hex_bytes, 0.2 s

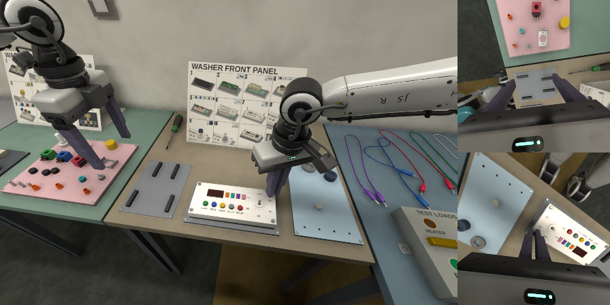R 116 404 264, 0 100 0, -96 0 -28, 7. L -289 304 323, 0 100 0, 14 0 99, 101. Base. Camera 452, 0 70 71, 100 0 0

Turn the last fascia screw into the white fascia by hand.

7FD7FD80281B802D2DFF2800800800800800800364800800800
